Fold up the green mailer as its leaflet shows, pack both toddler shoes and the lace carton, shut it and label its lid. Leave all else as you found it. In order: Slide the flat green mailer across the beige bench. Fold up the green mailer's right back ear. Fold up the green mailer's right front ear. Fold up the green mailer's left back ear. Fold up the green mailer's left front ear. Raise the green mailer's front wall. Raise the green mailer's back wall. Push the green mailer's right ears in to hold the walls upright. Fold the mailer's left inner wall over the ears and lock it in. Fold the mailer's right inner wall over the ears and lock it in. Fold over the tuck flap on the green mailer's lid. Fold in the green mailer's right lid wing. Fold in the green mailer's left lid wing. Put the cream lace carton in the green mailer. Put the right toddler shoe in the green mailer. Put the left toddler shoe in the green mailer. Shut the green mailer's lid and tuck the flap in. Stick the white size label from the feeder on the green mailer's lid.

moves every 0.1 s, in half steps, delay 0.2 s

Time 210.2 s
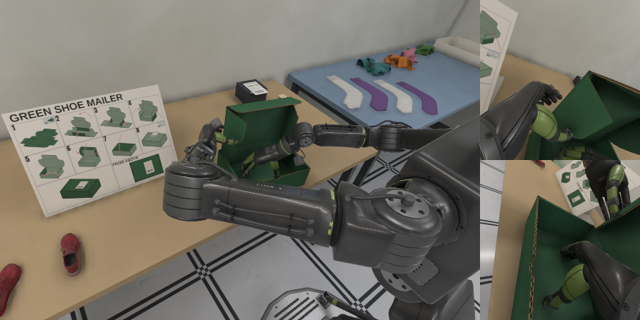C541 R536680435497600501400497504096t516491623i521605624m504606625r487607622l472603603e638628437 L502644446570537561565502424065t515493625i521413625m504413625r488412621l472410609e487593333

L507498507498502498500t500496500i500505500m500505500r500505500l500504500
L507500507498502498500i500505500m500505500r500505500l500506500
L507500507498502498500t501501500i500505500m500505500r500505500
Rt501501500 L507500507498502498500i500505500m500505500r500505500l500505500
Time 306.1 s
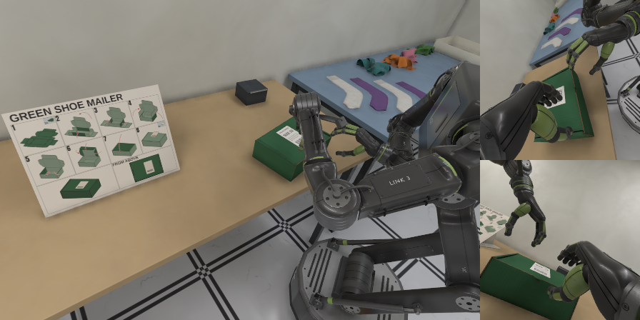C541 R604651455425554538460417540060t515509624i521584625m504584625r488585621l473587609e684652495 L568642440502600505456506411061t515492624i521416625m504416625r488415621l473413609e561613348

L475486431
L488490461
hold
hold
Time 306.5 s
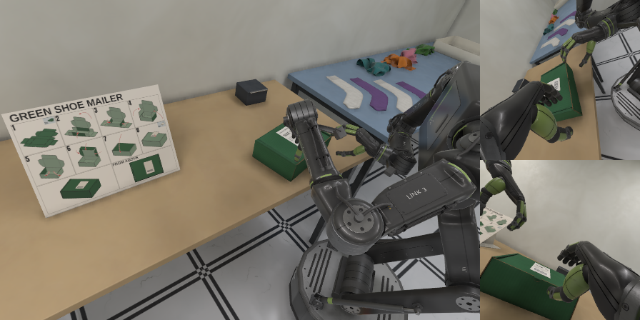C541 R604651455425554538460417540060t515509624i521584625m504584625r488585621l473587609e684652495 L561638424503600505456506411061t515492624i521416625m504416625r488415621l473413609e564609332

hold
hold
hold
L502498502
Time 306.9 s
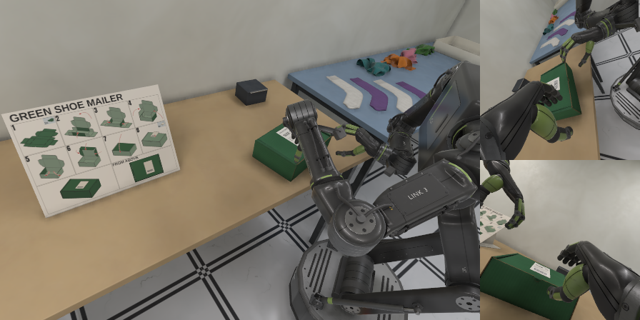C541 R604651455425554538460417540060t515509624i521584625m504584625r488585621l473587609e684652495 L561638423503600505456506411061t515492624i521416625m504416625r488415621l473413609e565609331

hold
hold
hold
hold
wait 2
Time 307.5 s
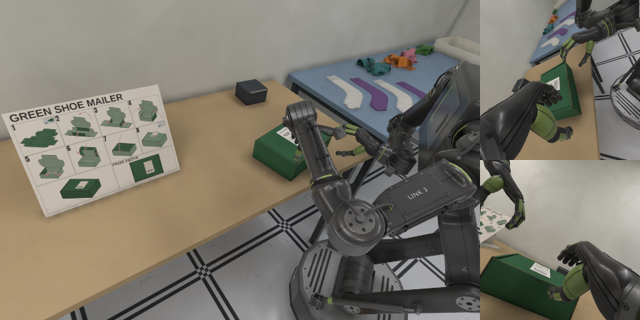C541 R604651455425554538460417540060t515509624i521584625m504584625r488585621l473587609e684652495 L561638424503600505456505411061t515492624i521416625m504416625r488415621l473413609e565609331

hold
hold
hold
hold
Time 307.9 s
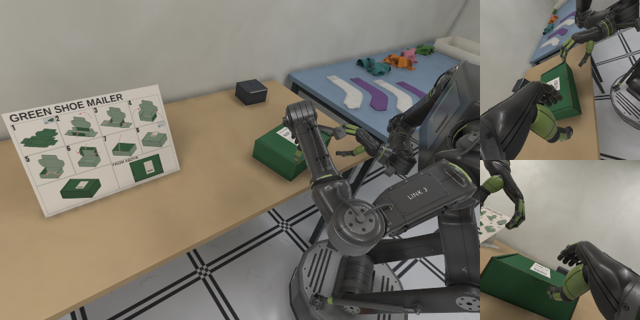C541 R604651455425554538460417540060t515509624i521584625m504584625r488585621l473587609e684652495 L561638424503600505456506411061t515492624i521416625m504416625r488415621l473413609e565609331

done
